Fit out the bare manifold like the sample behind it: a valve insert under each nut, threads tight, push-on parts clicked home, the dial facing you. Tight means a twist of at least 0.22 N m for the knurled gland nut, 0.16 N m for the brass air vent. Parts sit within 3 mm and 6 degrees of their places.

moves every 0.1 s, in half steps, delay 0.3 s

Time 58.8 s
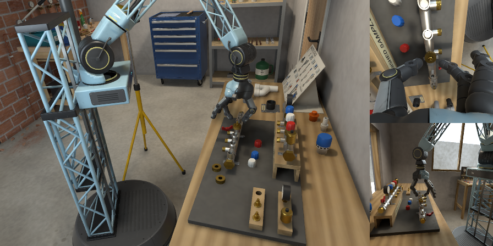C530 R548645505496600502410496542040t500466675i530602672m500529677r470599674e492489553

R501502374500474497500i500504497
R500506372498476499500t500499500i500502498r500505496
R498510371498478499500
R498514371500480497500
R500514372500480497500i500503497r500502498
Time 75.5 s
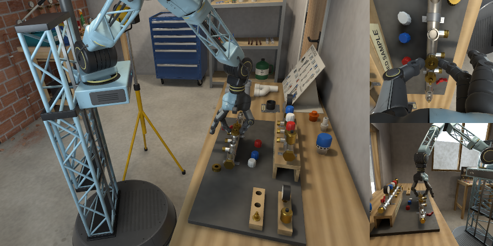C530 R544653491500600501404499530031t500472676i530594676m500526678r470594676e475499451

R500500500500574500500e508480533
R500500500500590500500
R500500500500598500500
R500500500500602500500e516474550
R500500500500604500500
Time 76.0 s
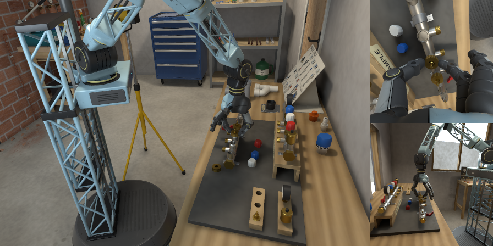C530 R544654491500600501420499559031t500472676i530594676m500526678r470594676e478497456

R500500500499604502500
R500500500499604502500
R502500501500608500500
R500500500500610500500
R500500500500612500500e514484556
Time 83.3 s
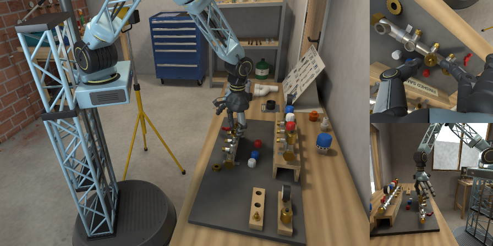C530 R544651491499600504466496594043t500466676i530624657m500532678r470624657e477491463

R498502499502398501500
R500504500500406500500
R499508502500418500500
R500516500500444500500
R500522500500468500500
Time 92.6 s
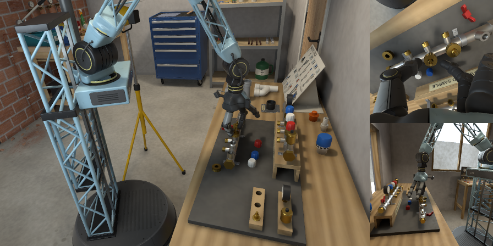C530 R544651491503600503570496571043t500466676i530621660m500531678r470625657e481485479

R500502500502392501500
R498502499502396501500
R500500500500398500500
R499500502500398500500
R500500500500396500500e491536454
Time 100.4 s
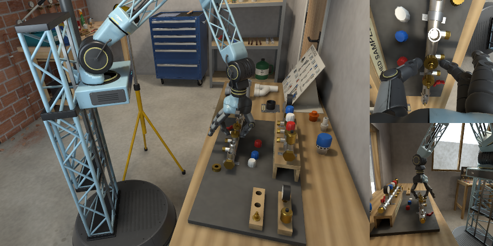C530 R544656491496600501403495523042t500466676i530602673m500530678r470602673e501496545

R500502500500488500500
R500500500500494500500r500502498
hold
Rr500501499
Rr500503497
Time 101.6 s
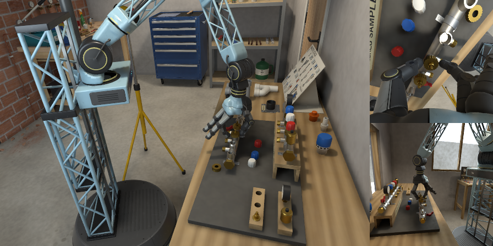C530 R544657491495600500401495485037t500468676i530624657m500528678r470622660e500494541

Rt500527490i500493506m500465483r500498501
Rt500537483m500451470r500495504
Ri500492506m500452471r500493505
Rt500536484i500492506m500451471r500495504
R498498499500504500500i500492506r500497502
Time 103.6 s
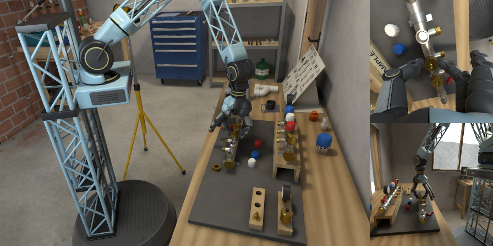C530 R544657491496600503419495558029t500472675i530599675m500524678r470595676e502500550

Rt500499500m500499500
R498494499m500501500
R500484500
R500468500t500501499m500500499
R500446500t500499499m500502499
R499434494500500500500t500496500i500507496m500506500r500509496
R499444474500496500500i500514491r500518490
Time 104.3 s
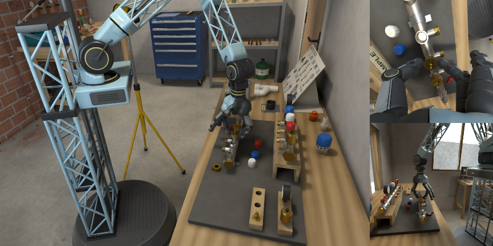C530 R543656491496600503420495560034t500469676i530599675m500526678r470595676e501499550

R500464444500494500500t500498500i500519487r500522486
R502482408500494500500t500499500i500517488r500516489
R503492382498494499500i500512491r500512491
R500502368498494499500t500500501i500506495r500508494
R501506364500494497500i500503497
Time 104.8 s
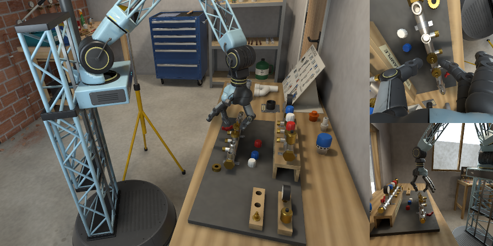C530 R543643486497600502419496558042t500466675i530612667m500532678r470611668e496492549

R499512362r500502498
R499512362498496499500i500503497
R500516365498496499500i500504496r500502498
R503518365498496496500
R500522365498496496500i500505496
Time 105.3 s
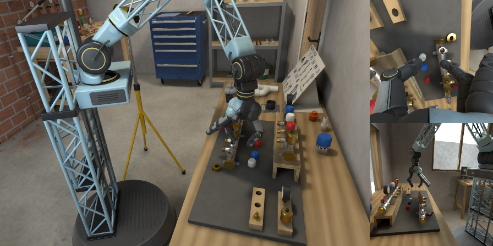C530 R544643453498600502416497554043t500466676i530622660m500532678r470623658e503497528

R500524365498494496500
R500528368497494498500i500503497
R501532371497494498500
R501534391
R501532412500496497500
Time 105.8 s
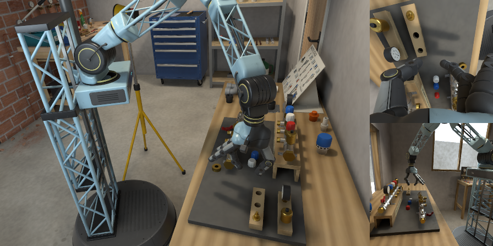C530 R544648419499600501414498551043t500466676i530624657m500532678r470623659e509508503

R500528444500496497500
R500522466497496498500
R501514488
R501508498498498499500
R500504500
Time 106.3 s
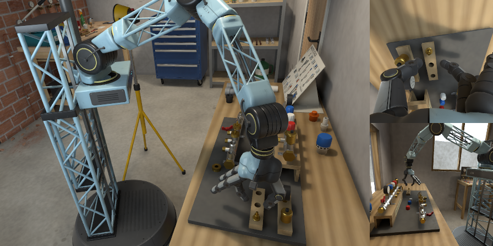C530 R544656393499600501412499547043t500466676i530625656m500532678r470623659e510522482

hold
hold
hold
hold
R500508500t500502500m500498500r500502498
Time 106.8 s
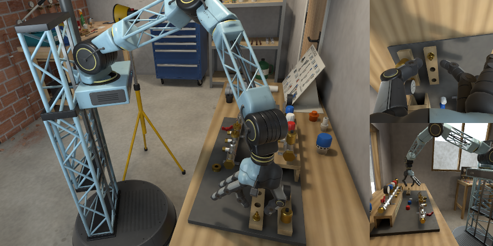C530 R544658391500600500411500546043t500466676i530625656m500532678r470623659e510524480

R500520503t500506500m500495500
R500530503m500495500
R502534501t500506500m500495500
R501530498t500506500m500495500
R500524500t500501500i500499501m500499500
R500514500t500508497i500497503m500488496r500501499
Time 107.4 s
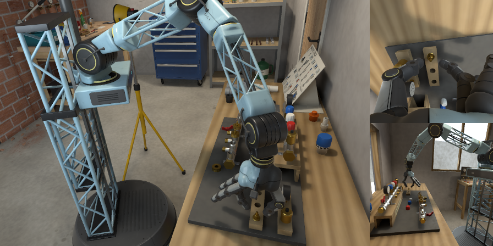C530 R544662392500600500411500546035t500470676i530625656m500528678r470622660e511525480

Rt500502500i500500501m500498500r500503497
R500500500t500504499i500499501m500495499r500503498
Rt500509497i500497503m500488496r500499500
Rt500500501i500501499m500501501r500503497
R500500500t500501501i500502498m500501502
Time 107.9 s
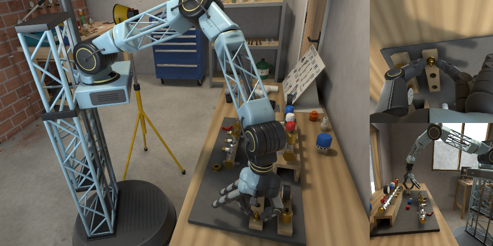C530 R544667391500600500411500546020t500476675i530624658m500520676r470621660e512529479

R500502500t500498501i500502498m500502501r500502498
Rt500503499i500498502m500494498r500496503
Rt500507498i500493506m500489496r500493506
Rt500502501i500501499m500500502r500502498
Rt500499500m500502501r500504497
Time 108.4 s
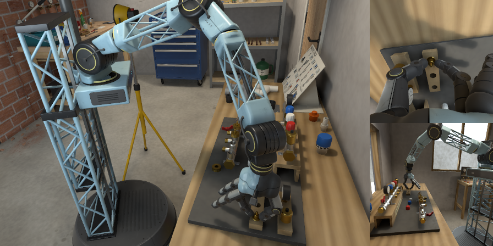C530 R544667391500600500411500546016t500479675i530624658m500518677r470624657e512529479

Rt500502499i500500499m500497499r500501500
Rt500505498i500493506m500491496r500493506
hold
R500496500t500506498i500492506m500492497r500492506
R500486500t500506498i500492506r500492506
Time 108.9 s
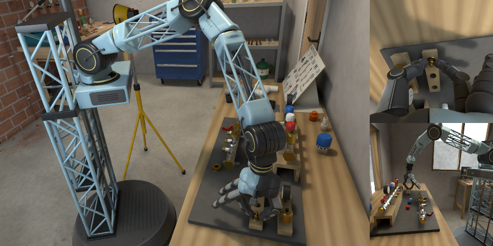C530 R544667391500600500411500546012t500481675i530623658m500516677r470624658e512529479

R499474502500498500500i500492506m500492497r500492505
R499458509500494500500i500492505r500492505
R498448520500486500500i500494504r500492505
R497444549502466501500r500492505
R493450579502444501500i500496502r500492504
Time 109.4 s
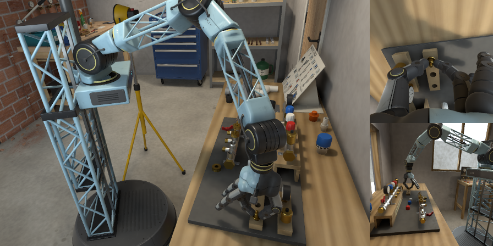C530 R544665391500600500411500545010t500482675i530611668m500514677r470611668e512527479

R495454604500426503500i500498501r500495502
R492458615500418503500i500498501r500497501
R494462623500412503500i500497501r500496502
R491466623500412503500
R493468625500412503500i500497501r500497501
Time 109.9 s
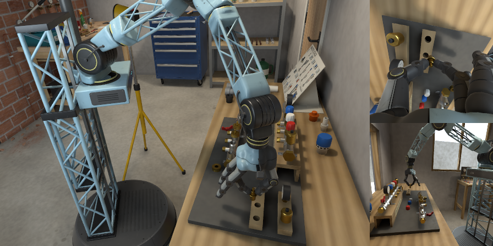C530 R543653406500600500401500511010t500482675i530603673m500514677r470599675e507511489

R493472625500410503500i500496502
R494476626500410503500i500495502
R491480626500410503500
R493484625499412502500
R492490619499416502500
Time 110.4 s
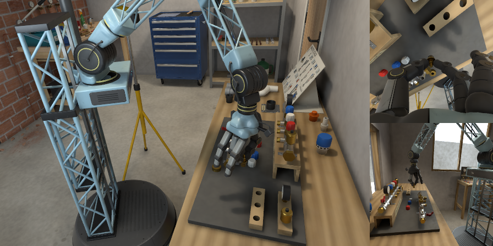C530 R541644437499600498422498437010t500482675i530599674m500514677r470594676e496491503

R494498601502430501500
R495506580502444501500
R497510549502464501500
R499512529500480500500
R501510513500492500500
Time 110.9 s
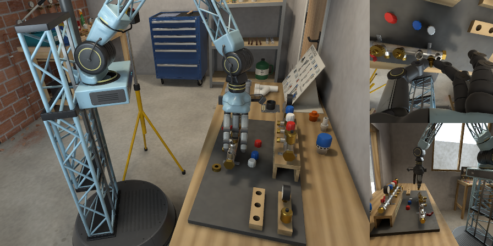C530 R540641465499600496481496402010t500482675i530595676m500514677r470594676e486479513

R499508504
hold
hold
R500500500
hold
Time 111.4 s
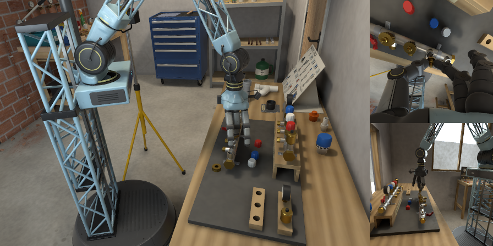C530 R539643475500600496505496400010t500482675i530595676m500514677r470594676e486478515

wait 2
R499506502
R500514503
R500520503500498500500
R500520500
R498518499
R498518499
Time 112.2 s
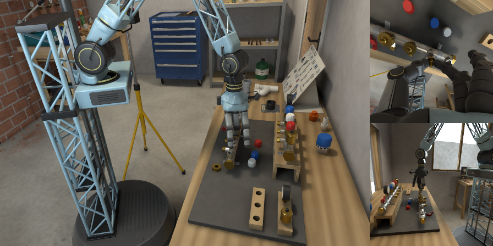C530 R539645475500600496504496400010t500482675i530595676m500514677r470594676e487479514

R500520500
R499520502
R499518502
R500516500
R502510501
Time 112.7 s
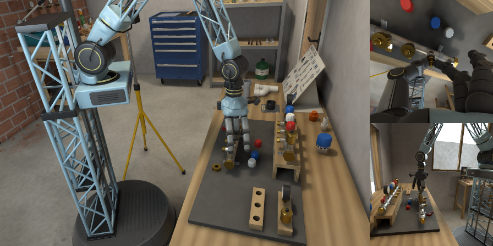C530 R539650475500600496505496400010t500482675i530595676m500514677r470594676e490482513

hold
R500500500
hold
hold
hold
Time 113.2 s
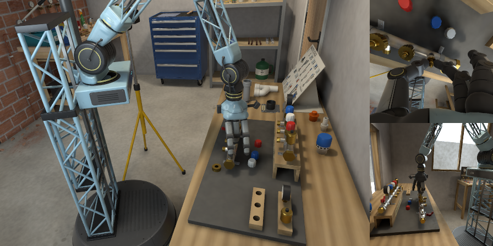C530 R539653475500600496505496400009t500482675i530595676m500515677r470594676e492484512

Rt500503499m500496499
R500498500t500499500m500499500
Rm500501500
R500496500t500499500
R500484500t500499500m500501500
R500468500t500499500
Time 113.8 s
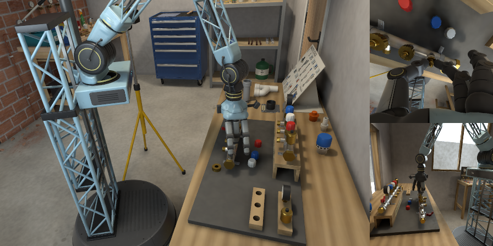C530 R539653475500600496505496400011t500481675i530595676m500515677r470594676e492484512

R495452497t500495500i500502499m500505500r500502499
R487450491t500491500i500515492m500510500r500515492
R471474472503500500500t500488501i500517491m500513501r500520489
R454506455t500488501i500516490m500513501r500520488
R438546439504500501500i500515489r500516489
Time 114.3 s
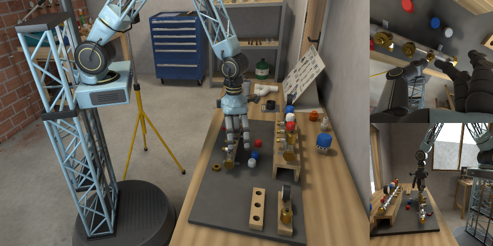C530 R539648475500600496505496400015t500479675i530595676m500517677r470595676e488481513

R433568435504500501500i500513490r500510492
R441578446504500501500r500506495
R456572459i500505496r500502498
R473554476502500501500r500504496
R486536488
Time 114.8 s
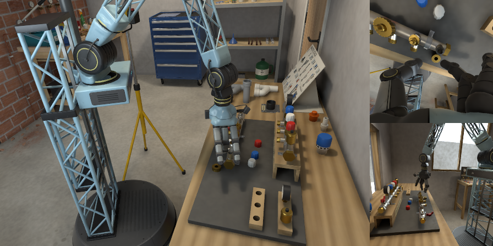C530 R525654462500600499505499400045t500465676i530621660m500533678r470622660e486480501

R495520497r500504496
R497512500r500503497
R500504500
hold
Rr500503497
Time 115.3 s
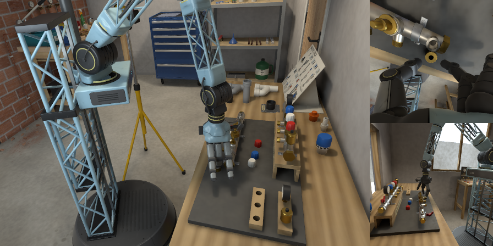C530 R520664458500600500505500400045t500465676i530624657m500533678r470621660e489488488

hold
R500502500
R500510500r500503497
R500518500
R500528500r500503497
R500532500r500503497
R500528500r500503497
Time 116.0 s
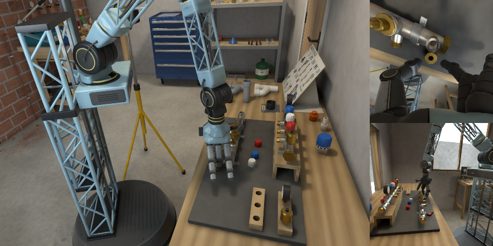C530 R520666458500600500505500400045t500465676i530624657m500533678r470619662e490489488

R500520500r500503497
R498514499
R500508500r500505496
Rr500506495
R500506500
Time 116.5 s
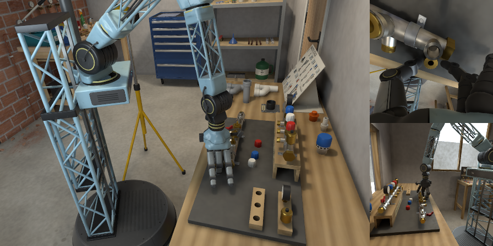C530 R520673458500600500505500400045t500465676i530624657m500533678r470616665e493494485

Rt500499500r500505496
Rr500505496
R500504500t500502500m500499500r500506495
R500502500t500505500m500496500
R500500500
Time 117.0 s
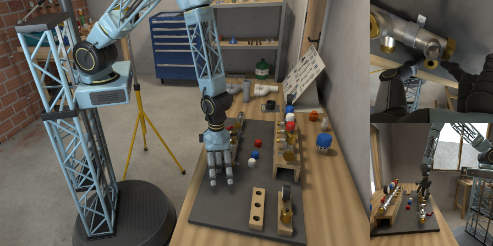C530 R520673458500600500505500400045t500465676i530624657m500533678r470620661e493494484

Rt500505500m500496500
Rt500505500m500496500
Rt500505500m500496500
Rt500505500m500496500
Rt500502500m500498500
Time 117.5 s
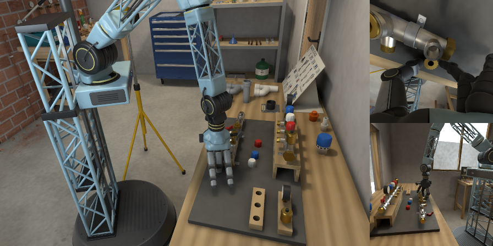C530 R520673458500600500505500400038t500468676i530624657m500529678r470625657e493494484

Rt500504498i500497503m500493498r500498502
Rt500507497i500493506m500488496r500493506
R500498500t500508497m500487496r500492507
R500486500500498500500t500509498i500492506r500492506
R500468500500492500500i500492506r500492506
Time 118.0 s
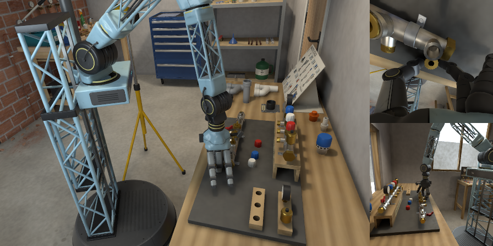C530 R520673458500600500505500400033t500471676i530623658m500527678r470624658e493494484

R503440502500470500500i500492506r500492506
R507418507500446500500i500492505r500492505
R517400517500422500500i500492505r500492505
R529394525500404500500i500492505
R541404536500394500500i500492504r500494503
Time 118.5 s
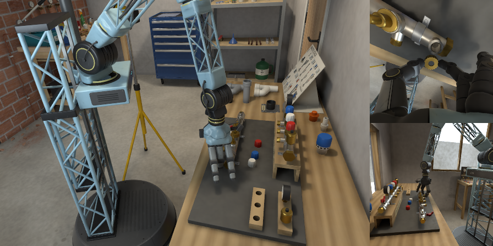C530 R521665458500600500519500402032t500472676i530611668m500526678r470611668e490490486

R547422541500390500500
R551448546502390501500i500496502r500495503
R549470545502392501500i500496502r500495503
R544492541500394500500
R536506535500398500500r500498501
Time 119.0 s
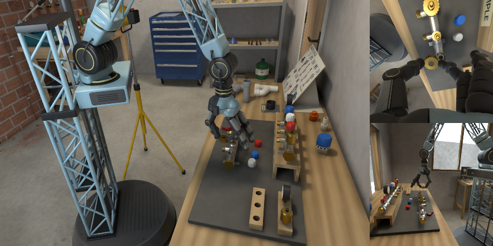C530 R528643465501600500583499444032t500472676i530599674m500526678r470602673e475474492

R526514526500414500500
R515518513500432500500
R505518506501454498500
R500512503501472498500
R502506501501486498500
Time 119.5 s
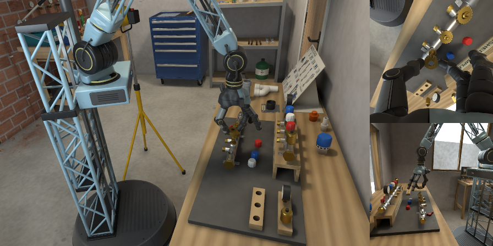C530 R539641475500600500593500536032t500472676i530596676m500526678r470598676e474476487

R500504500500492500500
R500502500
hold
hold
R497508500
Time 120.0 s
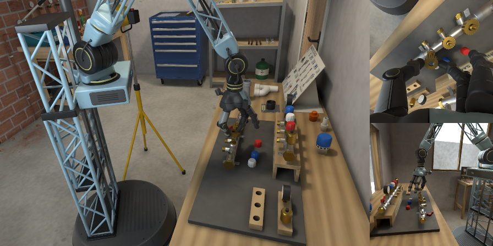C530 R540643475501600500584499554032t500472676i530596676m500526678r470598676e475478483

R497518500500500503500
R497526500
R500528500
R500528500
R500528500
R500526500
